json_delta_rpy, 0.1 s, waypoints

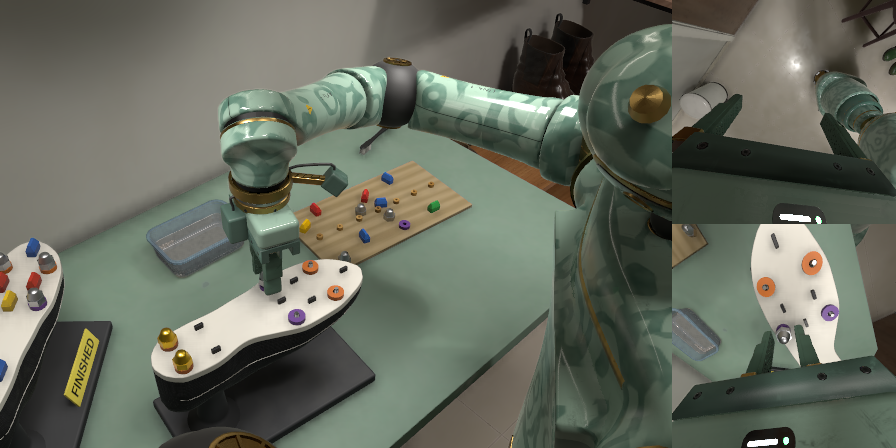R 483 -95 187, 0 1 -100, -62 78 1, 30. L 202 580 300, 0 0 -100, 0 -100 0, 110. Base. Camera 273 466 787, 16 -74 -66, -97 -23 2

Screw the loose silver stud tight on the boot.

{"right": {"position": {"x": 0.6, "y": -0.3, "z": 0.8}, "rotation": {"roll": 0.0, "pitch": 0.0, "yaw": 15.5}}, "left": {"position": {"x": 0.0, "y": 0.1, "z": 0.0}}, "base": {"forward": -0.1, "left": -0.1, "turn_left": 0.0}}
